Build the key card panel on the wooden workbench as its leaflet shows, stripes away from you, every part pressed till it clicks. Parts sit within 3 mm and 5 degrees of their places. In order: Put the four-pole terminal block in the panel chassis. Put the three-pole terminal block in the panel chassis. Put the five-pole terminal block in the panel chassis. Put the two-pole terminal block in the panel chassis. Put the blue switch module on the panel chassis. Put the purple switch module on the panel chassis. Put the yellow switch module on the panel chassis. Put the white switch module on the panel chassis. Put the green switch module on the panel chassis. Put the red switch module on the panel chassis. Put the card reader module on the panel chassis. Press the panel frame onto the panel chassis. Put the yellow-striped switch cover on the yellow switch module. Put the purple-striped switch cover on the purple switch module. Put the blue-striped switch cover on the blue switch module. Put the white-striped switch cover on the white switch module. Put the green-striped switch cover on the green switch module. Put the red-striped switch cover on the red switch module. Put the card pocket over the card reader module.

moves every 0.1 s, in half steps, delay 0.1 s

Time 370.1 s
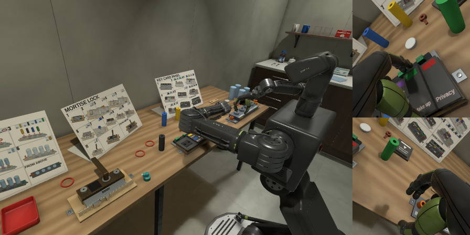C531 R613638519500600499429500570047t515516624i523578626m506578625r490540566l479539559e708595508 L553662493496600497572500430095t515509624i524398626m506398625r490460566l478461559e523604419

Lt500487500i500511500m500512500
L502494498502500498500t500488500i500511500m500512500
L502498498504500497500t500489500i500510500m500511500
L500498498504500497500t500494500i500503500m500505500
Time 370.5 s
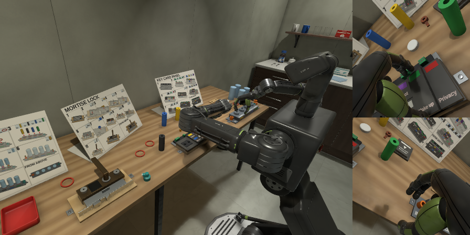C531 R613638519500600499429500570047t515516624i523578626m506578625r490540566l479539559e708595508 L553660494498600497572500430071t515496624i524410626m506410625r490460566l478461559e522603418

Li500503500m500504500
L502498498502500498500i500499500m500501500l501500500
L502498498504500497500t500494500i500502500m500503500r500500498l501500499
Lt500499500i500499500m500501500r501500500l501500500
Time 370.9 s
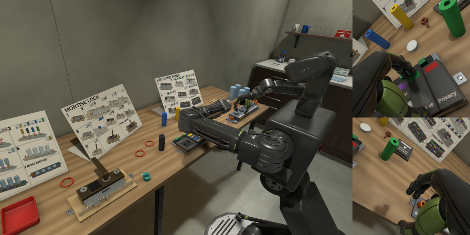C531 R613638519500600499429500570047t515516624i523578626m506578625r490540566l479539559e708595508 L553660494499600499572500430062t515491624i524413626m506415625r490460566l479461559e522604418

Lt500495500i500502500m500503500r500500499l500500499
Lt500503500m500499500r500500501l500500501
hold
hold
L501502496500500498500
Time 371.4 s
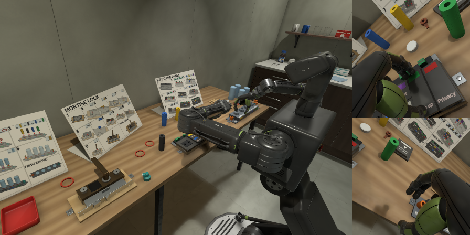C531 R613638519500600499429500570047t515516624i523578626m506578625r490540566l479539559e708595508 L553660494500600500572500430060t515490625i524415626m506416625r490460566l479461559e522604417

L501506496
L499508496
L500508498
L500510498
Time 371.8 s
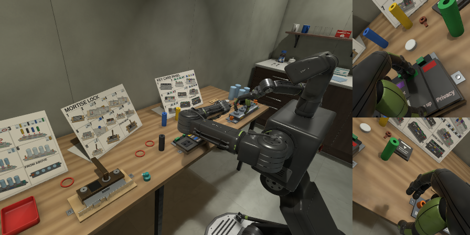C531 R613638519500600499429500570047t515516624i523578626m506578625r490540566l479539559e708595508 L553662494500600500572500430061t515491624i523415626m506416625r490460566l479461559e521605417

L499514496
L499520496t500499500
L501524496i501500499
L501528496
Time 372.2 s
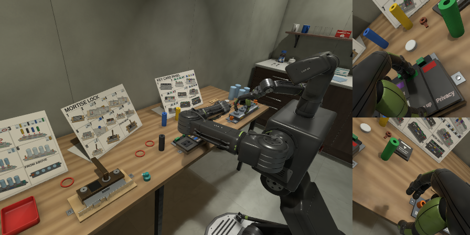C531 R613638519500600499429500570047t515516624i523578626m506578625r490540566l479539559e708595508 L553662494500600501572501430062t515492624i523416626m506416625r490460566l479461559e521606417

L501534496
L498500500500500500500t501498500
L500500498498500498500t501497500i501500501
hold
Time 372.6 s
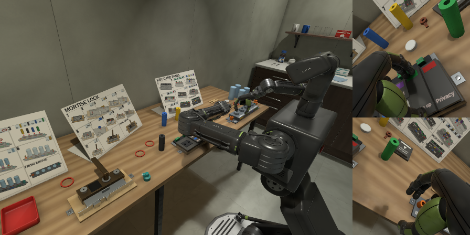C531 R613638519500600499429500570047t515516624i523578626m506578625r490540566l479539559e708595508 L553662494501600501572500431061t515491624i524415625m506415625r490460566l479461559e521606417

Lt500499500i500500501
hold
hold
L501500496i499500500
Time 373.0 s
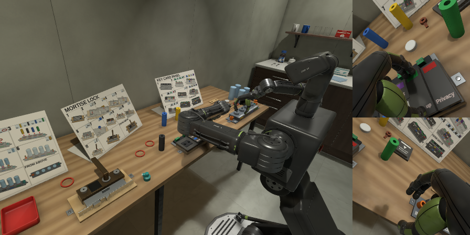C531 R613638519500600499429500570047t515516624i523578626m506578625r490540566l479539559e708595508 L553662494501600501572500431060t515490624i524415626m506415625r490460566l479461560e521606417

L501494496498500500500
L501486496
L501486496t500501500i500501500
hold
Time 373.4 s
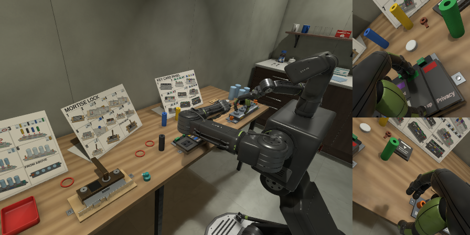C531 R613638519500600499429500570047t515516624i523578626m506578625r490540566l479539559e708595508 L553660494501600500572500431060t515490624i523415625m506415625r490460566l479461560e521605417

L500496498
hold
hold
L500506498
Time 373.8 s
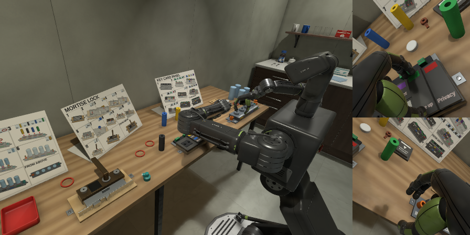C531 R613638519500600499429500570047t515516624i523578626m506578625r490540566l479539559e708595508 L553660494501600500572500431060t515491624i524416625m506415625r490460566l479461560e521605417

L500514498
L500512498
L500504498
hold
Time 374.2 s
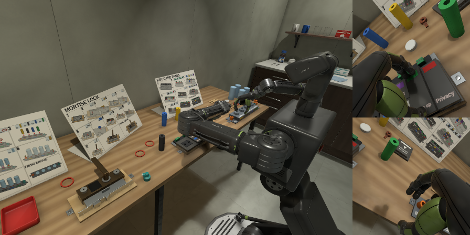C531 R613638519500600499429500570047t515516624i523578626m506578625r490540566l479539559e708595508 L553662494501600501572500431061t515491624i523416625m506415625r490460566l479461560e522606417

hold
L500506498
L499510496498500502500i501499500
L501516496t501499501
L501520496i501498500
L499526496t501498501
